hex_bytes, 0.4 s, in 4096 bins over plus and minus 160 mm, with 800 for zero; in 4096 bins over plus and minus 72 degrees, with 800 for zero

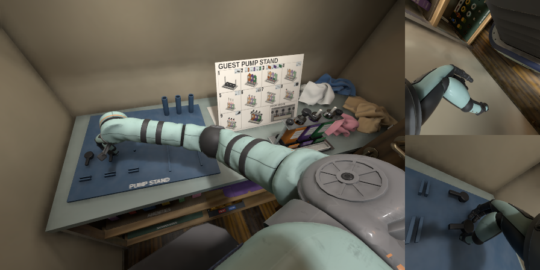R -322 535 343, 0 100 0, -89 0 46, 37, tips 13 15 105, 20 64 106, 5 64 106. L -269 864 -264, 5 85 -53, 41 -50 -76, 39, tips 13 -4 104, 12 -75 105, 6 -36 62. Base. Head -31 46. Camera 1390, 4 77 63, 100 -5 0

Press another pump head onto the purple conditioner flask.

800800800800800800DD08018258018007A78018067AC800800800800800800800835800800800800800800800800800800800800800800
